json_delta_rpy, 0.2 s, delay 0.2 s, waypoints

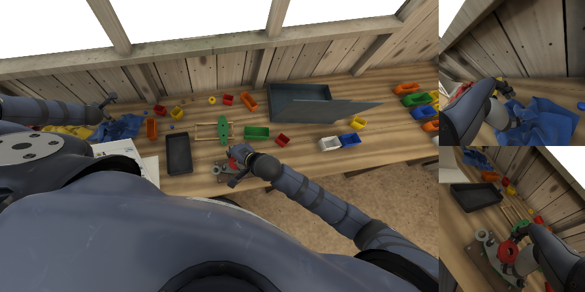R 326 28 960, -1 0 -100, 65 76 0, 49, tips 16 15 125, 24 78 125, 6 78 126, -10 43 56, -22 41 51. L 347 655 945, 18 8 -98, -33 -93 -13, 46, tips 14 -16 124, 23 -77 125, 6 -77 125, -10 -40 66, -21 -39 59. Base. Head 20 66. Camera 106 20 1588, 39 14 -91, 33 -94 0

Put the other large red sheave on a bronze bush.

{"right": {"position": {"x": 0.7, "y": 0.1, "z": 0.1}, "rotation": {"roll": -0.2, "pitch": -0.1, "yaw": -0.2}, "grip": 0.36, "thumb": {"thumb_x": 0.6, "thumb_y": 15.3, "thumb_z": -1.9}, "index": {"index_x": -0.5, "index_y": -7.1, "index_z": -0.9}, "middle": {"middle_x": -0.1, "middle_y": -8.1, "middle_z": -2.3}, "ring": {"ring_x": -0.1, "ring_y": 0.3, "ring_z": -0.2}, "little": {"little_x": 0.7, "little_y": -1.0, "little_z": 1.0}}, "left": {"position": {"x": 0.1, "y": 3.5, "z": -7.2}, "rotation": {"roll": -0.1, "pitch": 0.1, "yaw": -0.5}, "grip": 0.47, "thumb": {"thumb_x": 0.1, "thumb_y": -0.1, "thumb_z": 0.0}, "index": {"index_x": 0.0, "index_y": -0.2, "index_z": 0.0}, "ring": {"ring_x": -0.2, "ring_y": 0.0, "ring_z": -0.8}, "little": {"little_x": 0.3, "little_y": 0.0, "little_z": 0.0}}, "head": {"pan": -0.6, "tilt": -0.3}}
